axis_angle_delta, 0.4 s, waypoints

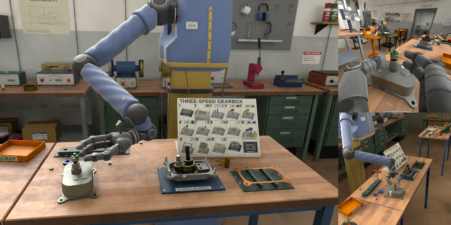R 816 -512 121, 54 -83 -10, -84 -55 1, 45, tips 0 -35 176, 15 34 178, -15 33 178. Base. Camera 1659 -272 552, -95 6 -31, 6 100 2

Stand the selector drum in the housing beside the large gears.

position: -0.5 0.8 7.5; rotation: 0.85 0.53 0.02 11.7; thumb: 0.0 -0.1 0.0; index: 0.0 0.0 0.0; middle: 0.0 0.0 0.0
base: 0.0 0.0 0.0
